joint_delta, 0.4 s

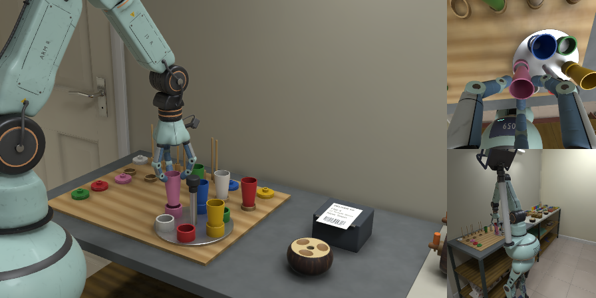R joints 15 19 123 2 33 110, 385 -103 138, 1 0 -100, -59 -81 0, 38, tips 0 -26 146, 23 14 146, -25 13 146. Torso joints 317. Base. Camera -617 -914 683, 79 51 -35, 55 -84 1

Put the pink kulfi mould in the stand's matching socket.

R497539507502454500485t500511496i487493495m515493494 B500500500
